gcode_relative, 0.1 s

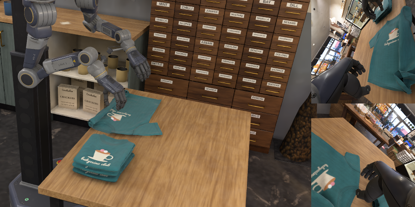R 391 -163 924, 2 0 -100, 100 2 2, 42, tips 15 18 124, 21 75 126, 4 75 126, -13 76 122, -27 77 110. L 398 193 922, 36 10 -93, -63 76 -17, 42, tips 15 -19 124, 21 -75 125, 4 -76 125, -13 -76 122, -27 -77 110. Base. Camera 884 -1492 1642, -20 87 -44, 96 27 9

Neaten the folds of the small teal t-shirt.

T1 G91 G1 X6.5 Y-0.2 Z-3.1
T2 G91 G1 X6.6 Y-0.8 Z-3.3 A-0.9 B1.1 C3.1 S41.4
